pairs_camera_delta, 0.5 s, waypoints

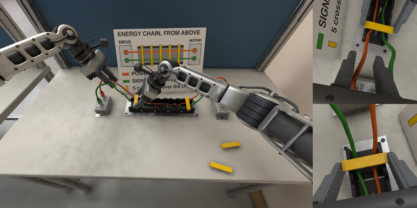R -84 -21 580, -61 50 62, 3 -77 64, 68. L -179 -92 540, 50 57 66, -2 77 -64, 28. Base. Head 0 50. Camera 492, 0 -64 -77

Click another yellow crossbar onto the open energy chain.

R: position x=-2 y=+6 z=+7 rotation rx=+0.1 ry=+0.0 rz=+0.1 grip=-10 | base forward=+0 left=+0 turn_left=+0.0
